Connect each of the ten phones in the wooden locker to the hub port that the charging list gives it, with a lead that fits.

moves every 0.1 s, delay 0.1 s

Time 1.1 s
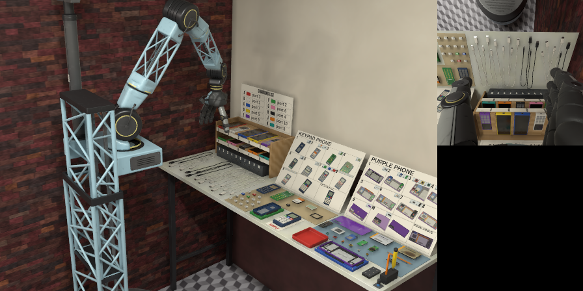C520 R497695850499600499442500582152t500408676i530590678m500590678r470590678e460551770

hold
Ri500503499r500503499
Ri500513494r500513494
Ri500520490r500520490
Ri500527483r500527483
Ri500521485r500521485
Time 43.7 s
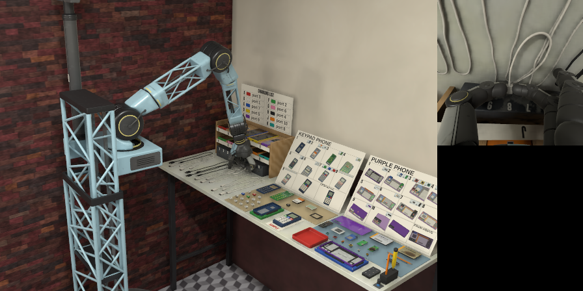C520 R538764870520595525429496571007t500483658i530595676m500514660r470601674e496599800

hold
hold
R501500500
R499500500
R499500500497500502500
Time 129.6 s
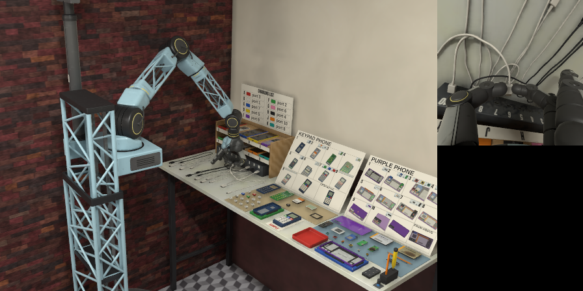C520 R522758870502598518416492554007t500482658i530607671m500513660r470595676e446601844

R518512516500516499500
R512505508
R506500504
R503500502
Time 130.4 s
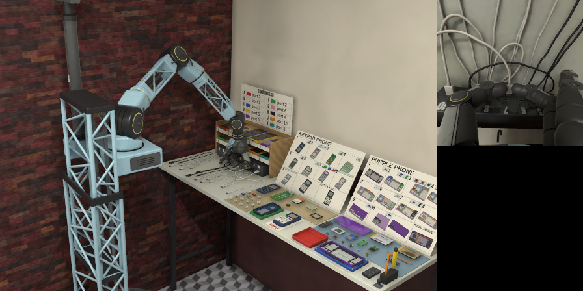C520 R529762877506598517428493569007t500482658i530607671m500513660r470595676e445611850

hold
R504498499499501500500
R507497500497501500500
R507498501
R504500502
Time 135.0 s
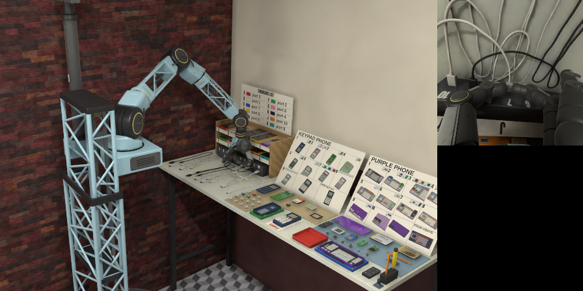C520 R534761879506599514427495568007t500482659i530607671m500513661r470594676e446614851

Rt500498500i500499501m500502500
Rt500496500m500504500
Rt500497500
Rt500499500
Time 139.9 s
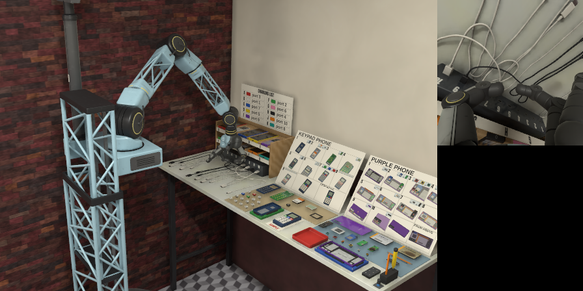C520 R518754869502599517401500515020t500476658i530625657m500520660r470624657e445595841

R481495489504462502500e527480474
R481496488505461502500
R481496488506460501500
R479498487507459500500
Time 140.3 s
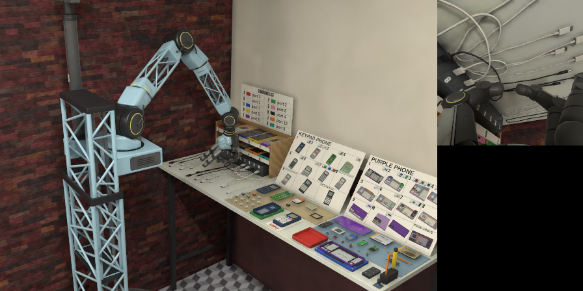C520 R509752865491597521408500462020t500476658i530625657m500520660r470624657e455588831

R477498487507458499500
R477499486508456499500
R475499485508454498500
R472502484507452497500
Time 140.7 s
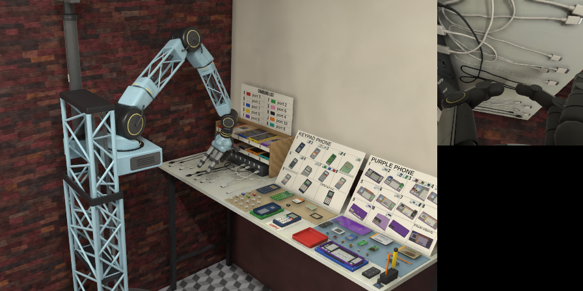C520 R500752860480595522446508416020t500476658i530625657m500520660r470624657e463584822

R469503483505450495500
R468505483502450494500
R469508484498452493500
R471510487493458492500
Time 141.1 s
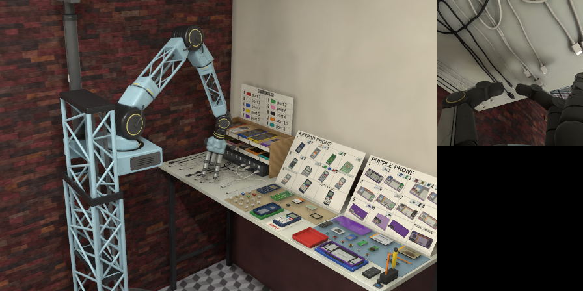C520 R488753854476596513505514401020t500476658i530625657m500520660r470624657e463582820

R475512489489465491500
R480513491487473491500
R485513492488480492500
R491510495492489495500
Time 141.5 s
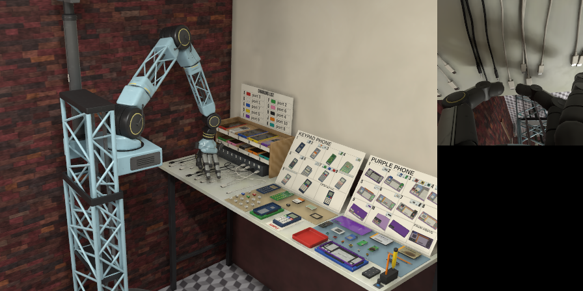C520 R479758849485598490549499413020t500477658i530625657m500520660r470624657e449584831

R494507496
R498504497e489506508
R498503498e489505508
R498502500e490505507
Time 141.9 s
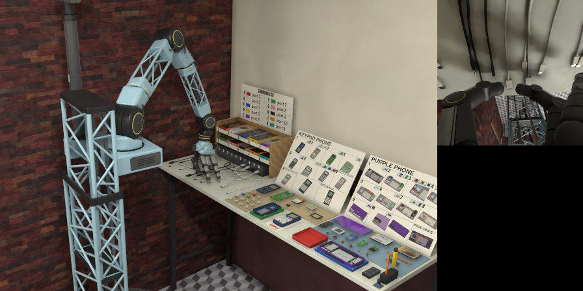C520 R477761847489598485555493416020t500477658i530625657m500520660r470624657e440588839

Re493503505
R501501499
hold
hold
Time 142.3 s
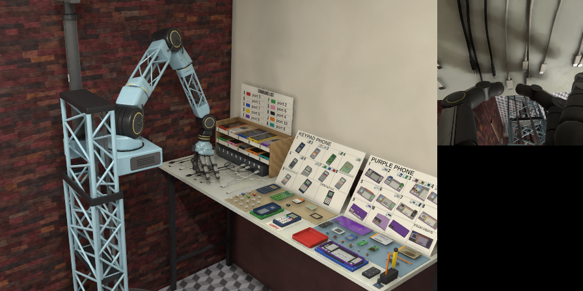C520 R477761847489598484554493416020t500477658i530625657m500520660r470624657e438589840

hold
R498506499500491500500e492507507
R497513498500484500500e485513514
R497515498500486499500e486514514
R499512498500494499500e492511510
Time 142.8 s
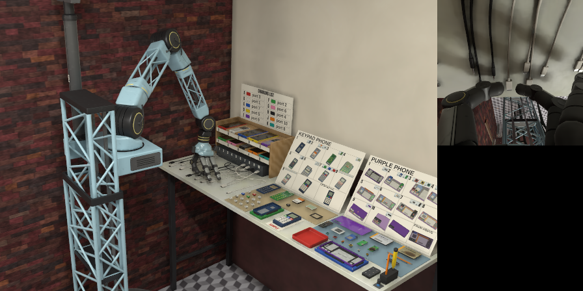C520 R476764847491598483563493423020t500477658i530625657m500520660r470624657e435591843

R500507498
R500504499t500502500m500499500
Rt500506500m500495500
R500501500
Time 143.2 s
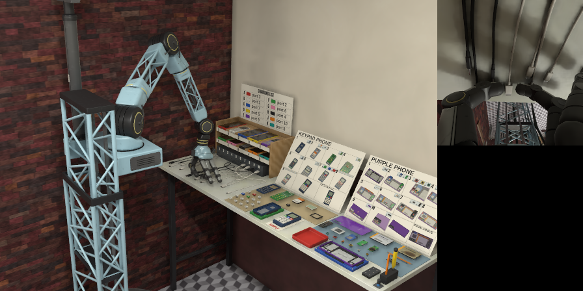C520 R476767847492598483567492426019t500477658i530625657m500520660r470624657e434595845

Rm500495500
Rt500504500m500495500
Rm500495500
Rt500499499m500499500
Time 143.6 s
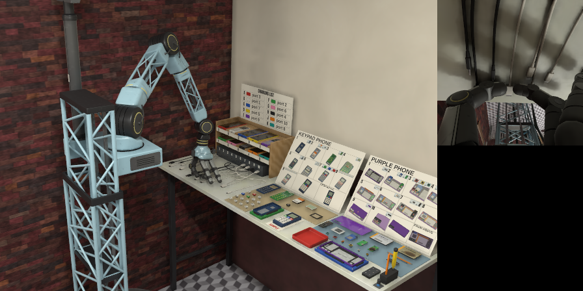C520 R476767847492598483567492426008t500483658i530625657m500514660r470624657e434595845

Rt500502498i500498501m500495497r500499501
Ri500496503r500497503
Rt500503498i500494505m500495497r500496504
Rt500504498i500494505m500494497r500496504
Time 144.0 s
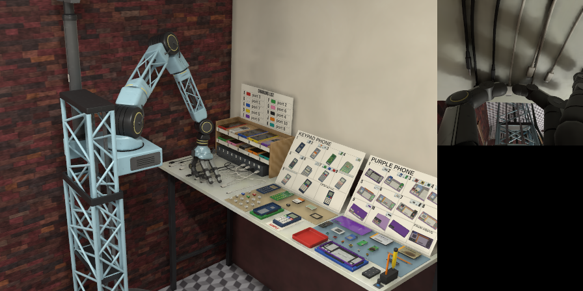C520 R476767847492598483567492426008t500482658i530622659m500514660r470624658e434595845

Ri500494505m500493497r500496503
Ri500492506m500492496r500496503
Rt500505498i500493505r500496503
Rt500506497i500494504m500491495r500494505
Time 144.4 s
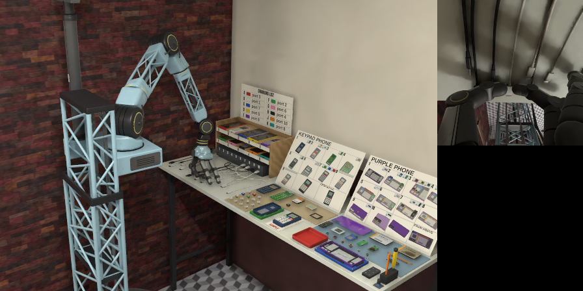C520 R476767847492598483567492426007t500483658i530613666m500513660r470617663e434595845

Ri500495503m500490495r500494505
Ri500495503m500489495r500496503
R500499500t500507497i500494503m500488494r500499500
R500497500t500508496i500494504m500487493
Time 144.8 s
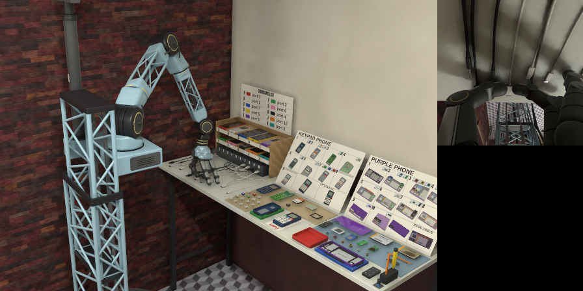C520 R476767847492598483567492426007t500483658i530609669m500513660r470611668e434595845

R500494500i500493504m500487492r500498501
R501486500503504503500t500509495i500494504m500486492r500493504e505489491
R503475501508511506500t500510495i500495503m500485492r500492505
R508468504512523507500t500510494i500496502m500484491r500492505
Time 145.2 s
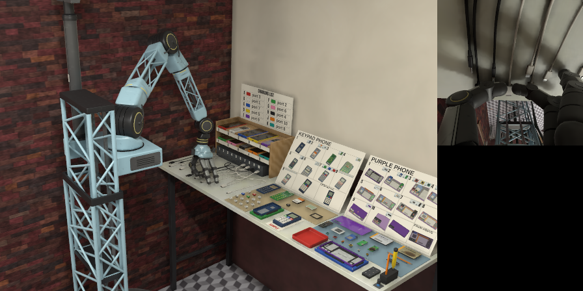C520 R476764847490598485565495424007t500483658i530602673m500513660r470607670e436590841

R512468508512537505500r500493504
R514475512508547503500i500497501
R512482515504551501500i500497501
R512489514501551500500i500497501r500497501
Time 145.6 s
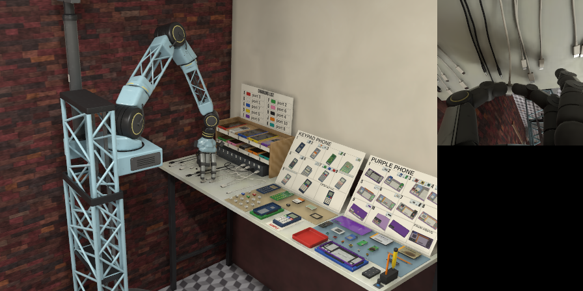C520 R480752851484598506518509402007t500483658i530597675m500513660r470600674e442580831

R512492513499551499500
R511495513498550500500r500497501
R510497513498550500500
R510498513499549501500
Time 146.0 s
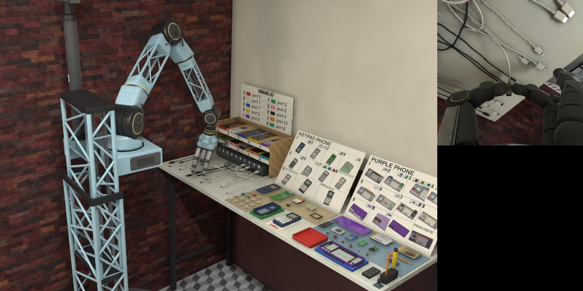C520 R485750857491599514450508414007t500483658i530595676m500513660r470596676e435581834

R510499512499547502500
R510500512500546502500
R510501512500545503500
R510500512501544503500
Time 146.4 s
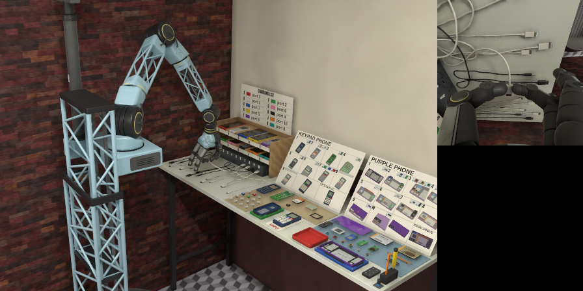C520 R489749861498599516410505456007t500483658i530595676m500513660r470596676e430583838

R510501511501543504500
R509502511501543504500
R510502512501542504500
R511503512501542505500
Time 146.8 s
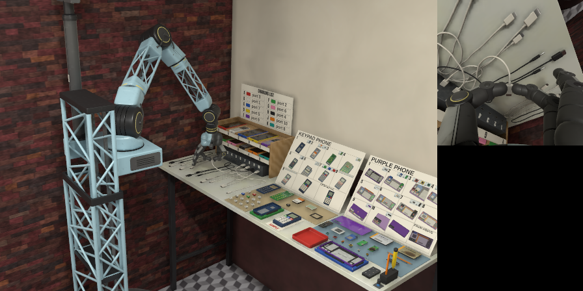C520 R494750866503599517403499523007t500483658i530595676m500513660r470596676e423589844

R514504515502540505500e481527520
R523508525502530504500e487536524
R531514536501519502500
R537518539
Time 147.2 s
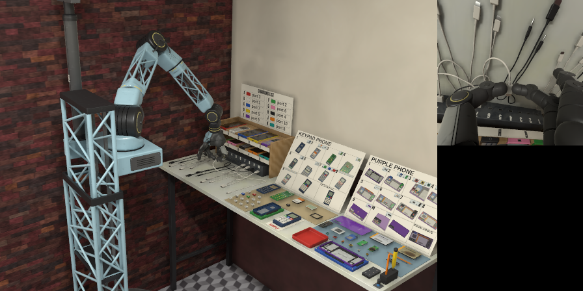C520 R501752874505598517425493565007t500483658i530595676m500513660r470596676e419602853

R537520535
R530518529501500499500
R524517523
R517510515
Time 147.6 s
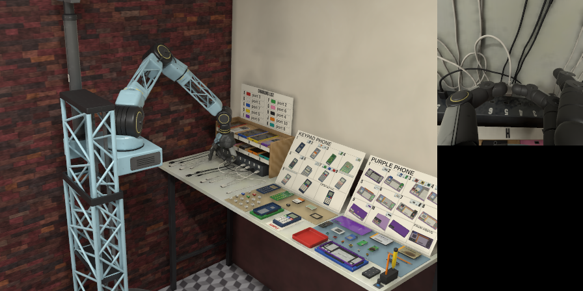C520 R515760887506599516428493569007t500483658i530595676m500513660r470596676e426616858

R510504508
R505499503
R503500502t500507496i500499501m500488493r500498501
Rt500505497m500492495
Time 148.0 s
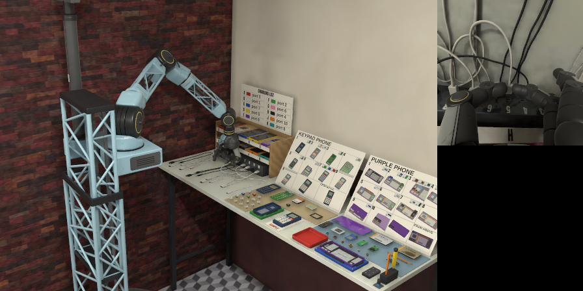C520 R519761891506598516428493569007t500483658i530595676m500513660r470596676e429618858

R501500501
hold
hold
hold
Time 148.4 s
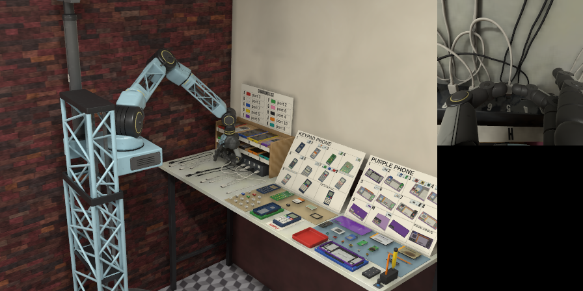C520 R519761891506598517428493569007t500483658i530594677m500513660r470594677e429618858

R502499502498500500500
R503498504496500499500
R504499505
R503500504
R504500500
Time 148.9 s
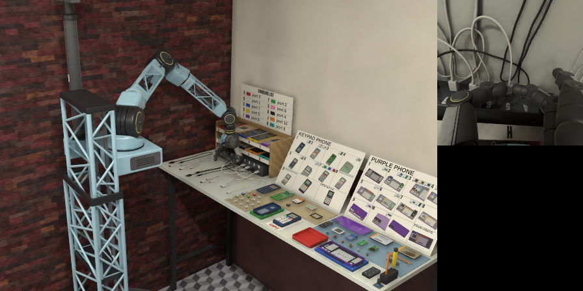C520 R520761893507599513428496569007t500483658i530594677m500513660r470594677e427621859

R503500499
R502500500
R502500501
R502500502
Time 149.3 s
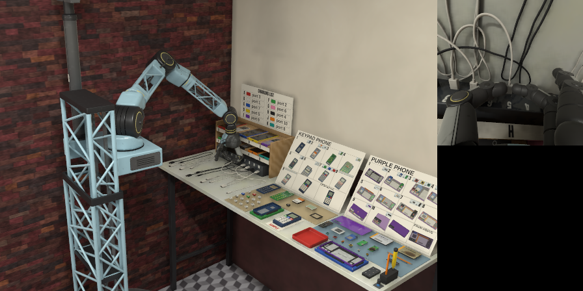C520 R521761893507599513428496569007t500483658i530594677m500513660r470594677e428622859

hold
Rt500506497i500501499m500490494r500501500
Rt500507496m500488493
Rt500508496m500486492
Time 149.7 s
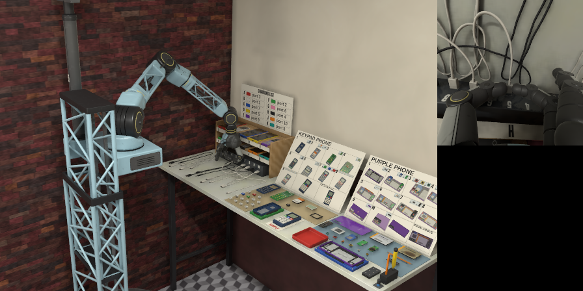C520 R521761893507599513428496569007t500483658i530594677m500513660r470595676e428622859

Rt500509495m500485491
Rt500510494m500484490
Rt500515491m500477485r500500499
Rm500476484
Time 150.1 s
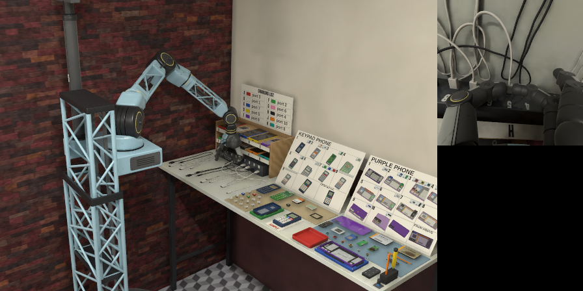C520 R521761893507599513428496569007t500483659i530595676m500513660r470595677e428622859

R501499502t500516490
R502499502m500476484
R503499503
hold
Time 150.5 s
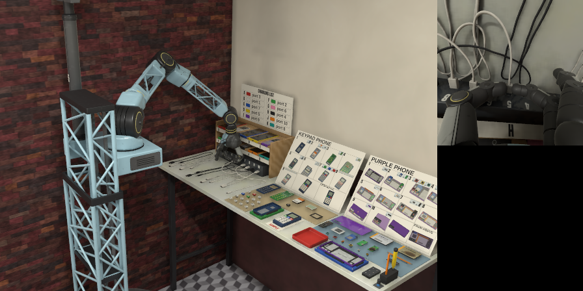C520 R521761893507599513428496569007t500482659i530595676m500513660r470595676e428622859

R504499504
R505500505
hold
hold
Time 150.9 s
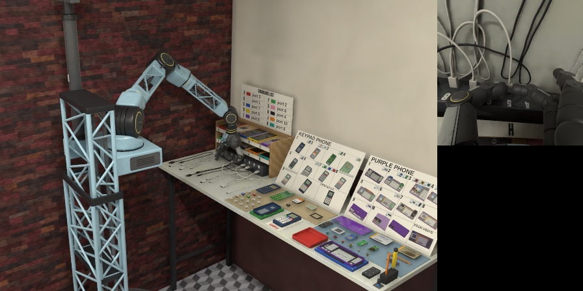C520 R522761894507599513428496569007t500483659i530595676m500513660r470595676e428623859

hold
R503500502
hold
hold
R503500503498501498500
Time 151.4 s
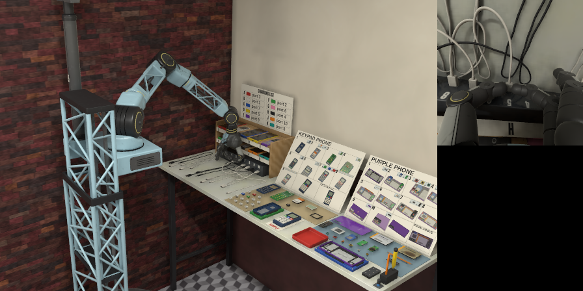C520 R522761894507599513427496569007t500483659i530595676m500513660r470595675e429622859

R502501503497501497500
R502501503496501497500
R503502503497500497500
hold
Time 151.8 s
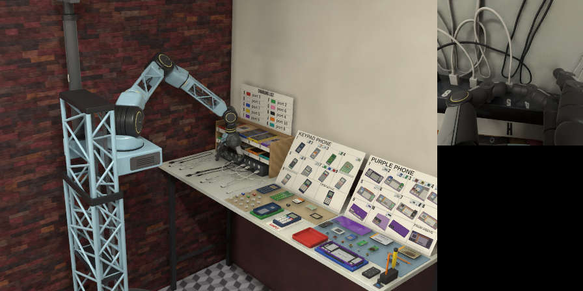C520 R522761894510599509427501569007t500483659i530595676m500513660r470596675e425625861

R503502503499500499500
R503501503499500500500
R504501503
hold
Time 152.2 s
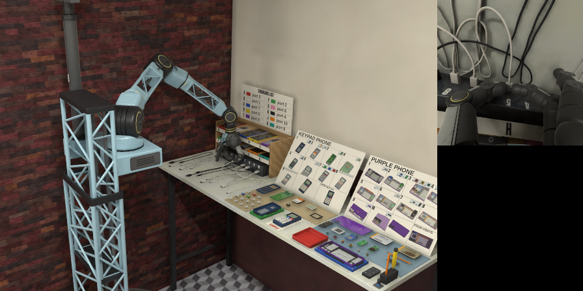C520 R522761894510599508427502568007t500483659i530595676m500513660r470596675e425625861

hold
R503501503
R502501504
hold
R502501505
hold
R502501505
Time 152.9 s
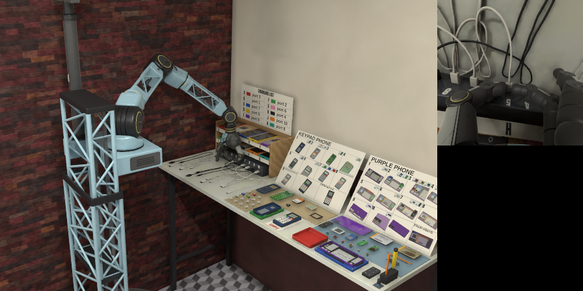C520 R522761894511599508427502568007t500482659i530595676m500513660r470596675e425626861

hold
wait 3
R501500504500500500500t500515490i500499500m500480488r500498501
R500500503t500511493m500485492
Rt500504498i500501500m500495498r500499500
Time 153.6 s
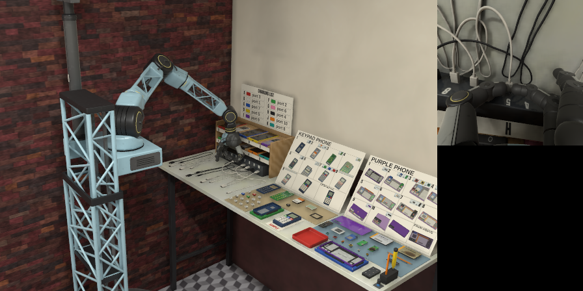C520 R522761894510599508426502568007t500482659i530594676m500513660r470596675e425625861

Rt500499500i500501500m500500499r500501500
Rm500501500r500501500
Rt500499500
Rt500499500m500502501
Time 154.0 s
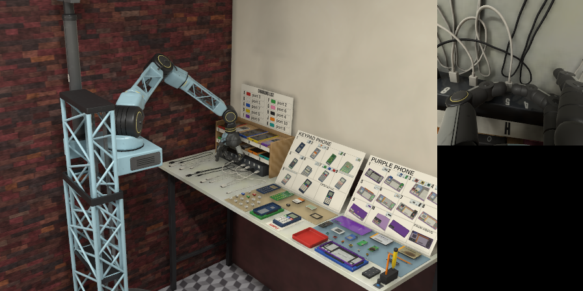C520 R522761895510599508426502567009t500481659i530595676m500513660r470596675e425625861

Rt500497499i500502499m500504500r500502499
R500500501t500497499r500503498
Rt500498500
Rr500503498
R499500500r500503498
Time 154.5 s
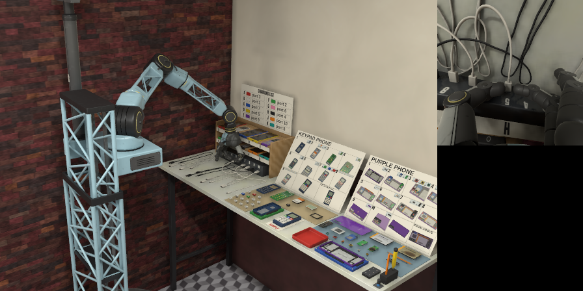C520 R522761895510599508426502567015t500478659i530597675m500517660r470597674e425626861

R493503495504504500500
R488505489506506501500t500504499i500528482m500499500r500528482
R490504489505505500500t500507499m500495500r500526483
Rr500518487
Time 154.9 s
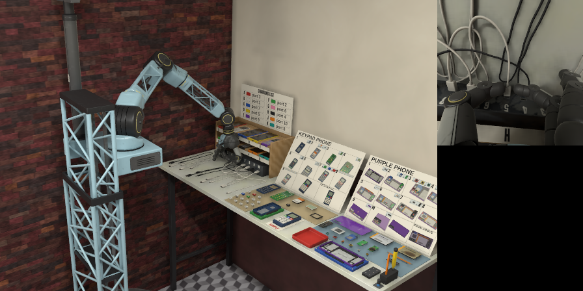C520 R519762892511599513430498571011t500481659i530618663m500515660r470620661e424621860

R499501500500501500500t500501499m500499500
R500500500t500503498i500500499m500496498r500499501
Rt500502500i500501499m500499500r500501500
Rt500501499i500499500m500497499r500499501
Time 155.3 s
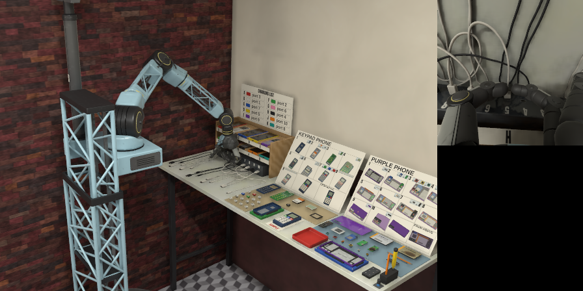C520 R519762892511599513431498572003t500485657i530623658m500511659r470624657e424621860

Rt500500501i500502499m500501501r500501499
Rt500501500
Rr500504497
hold
